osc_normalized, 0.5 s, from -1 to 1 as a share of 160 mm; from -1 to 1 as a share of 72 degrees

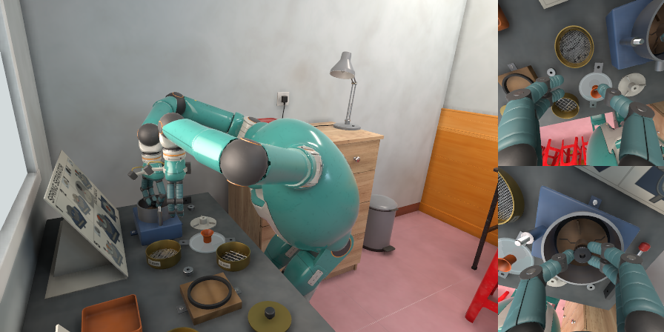R 497 -18 883, 0 0 -100, 54 -84 0, 18, tips 0 -18 145, 12 18 146, -12 17 146. L 437 158 943, 0 0 -100, -19 -98 0, 50, tips 0 34 145, 12 -33 146, -12 -33 147. Base. Camera 500 985 1348, -30 -90 -33, -95 31 2

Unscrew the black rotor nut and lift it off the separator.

[-0.001, -0.008, 0.004, 0.000, 0.001, 0.827, 0.96, 0.000, 0.040, -0.021, 0.000, -0.037, -0.015, 0.000, -0.034, -0.008, 0.000, 0.000, 0.000, 0.000, 0.000, 0.000, 0.21, 0.000, 0.000, 0.000, 0.000, 0.000, 0.000, 0.000, 0.000, 0.000, 0.000, 0.000, 0.000]
